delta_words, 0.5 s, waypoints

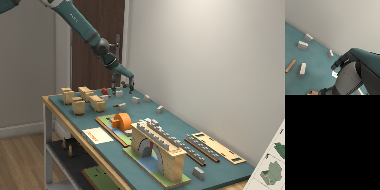R -44 598 1649, -2 100 5, 96 0 30, 38, tips 15 10 124, 15 84 126, 6 44 74. Base. Camera 732, 2 35 94, 100 -7 0

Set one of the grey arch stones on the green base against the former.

R left 11 down 49 away 83 tipnear 16 ccw 31 tipright 10 open 1t499500500i500500500m500499500
